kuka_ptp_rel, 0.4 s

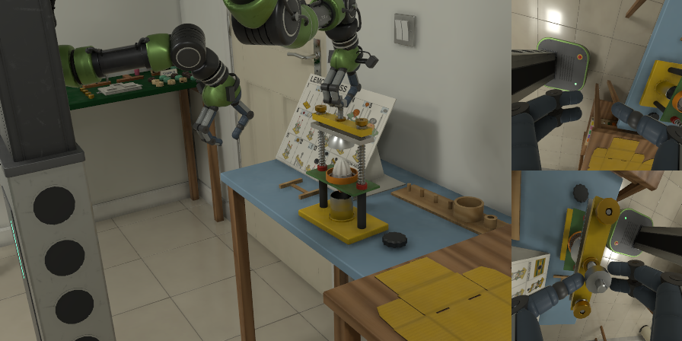R joints -35 40 50 -5 -66 -168, 598 136 311, -23 -10 -97, -89 -39 25, 28, tips 0 -23 128, 12 21 130, -12 22 131. L joints -27 -34 130 -24 -64 -141, 303 156 282, 0 0 -100, 99 13 0, 34, tips 0 27 130, 12 -25 131, -12 -25 131. Torso joints 837. Base. Camera -228 -1056 732, 41 83 -37, 88 -47 -7

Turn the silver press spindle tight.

R: PTP_REL {A1 -0.02, A2 -0.03, A3 0.04, A4 -0.58, A5 -0.20, A6 1.33}
R: GRIP(20.2)
R: SET_thumb({thumb_x 0.0, thumb_y 4.2, thumb_z 1.1})
R: SET_index({index_x 0.0, index_y -3.3, index_z 0.3})
R: SET_middle({middle_x 0.0, middle_y -3.6, middle_z 0.3})
L: GRIP(34.1)
